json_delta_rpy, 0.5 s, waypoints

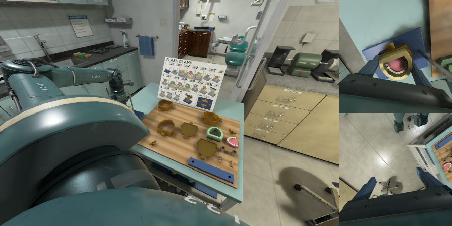R 384 -244 325, 0 0 -100, 0 100 0, 110. L 232 678 68, 0 -1 -100, -8 -100 1, 84. Base. Head 50 40. Camera 83 65 515, 49 59 -65, 77 -64 0

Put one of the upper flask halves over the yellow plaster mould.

{"right": {"position": {"x": 0.1, "y": 0.1, "z": 0.1}}, "left": {"position": {"x": 0.1, "y": 0.0, "z": 8.0}, "rotation": {"roll": -0.1, "pitch": 0.0, "yaw": 0.1}, "grip": 0.86}, "base": {"forward": 0.0, "left": -0.1, "turn_left": 0.0}}
